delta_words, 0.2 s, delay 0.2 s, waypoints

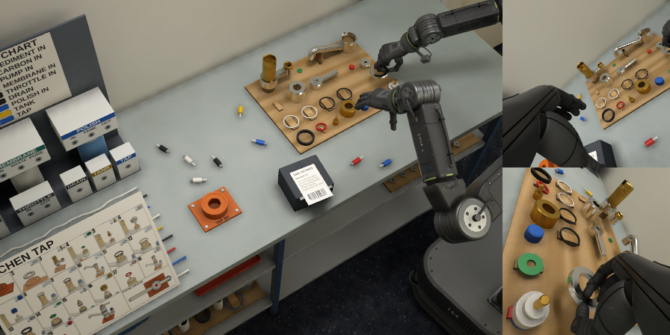R 433 1542 1382, 0 100 0, -100 0 4, 3, tips 14 27 90, 16 48 92, 5 37 57, -8 35 50, -18 34 46. L 330 1296 1017, 0 100 0, 65 0 -76, 81, tips 13 10 103, 18 -89 104, 3 -90 105, -11 -90 102, -24 -88 86. Base. Camera 1597, 0 83 55, 100 -1 0

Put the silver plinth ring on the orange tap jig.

R right 2 up 1 tipaway 0 close 3t500502499i500497498m500500499r500500500l501500499 L right 0 tipaway 0
